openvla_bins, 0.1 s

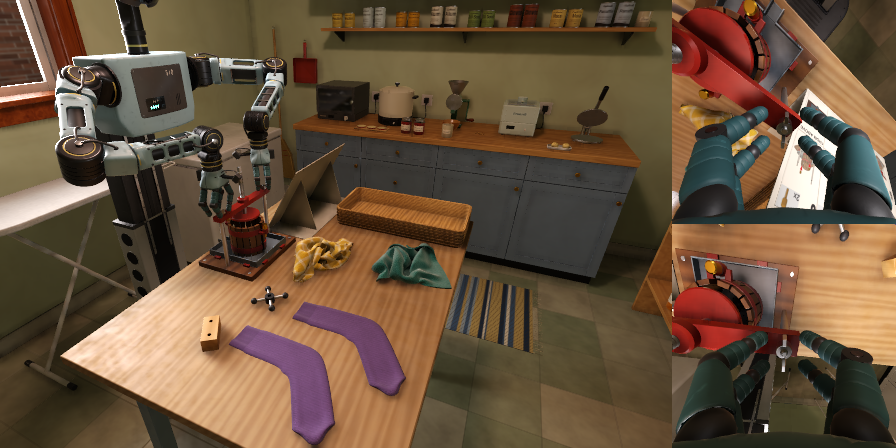R -360 -44 1155, 0 88 47, -29 45 -85, 32, tips 18 -24 131, 19 24 131, -19 24 131, -19 -24 131. L -262 -144 1344, 0 89 46, -25 -45 86, 32, tips 18 24 131, 19 -24 131, -19 -24 131, -19 25 131. Base. Camera 725, 0 -88 -47

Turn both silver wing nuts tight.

128 128 128 128 92 109 74 128 128 128 128 128 128 128 128 128 128 128 128 128 129 128 128 92 109 75 128 128 128 128 128 128 128 128 128 128 128 128 128 128 128
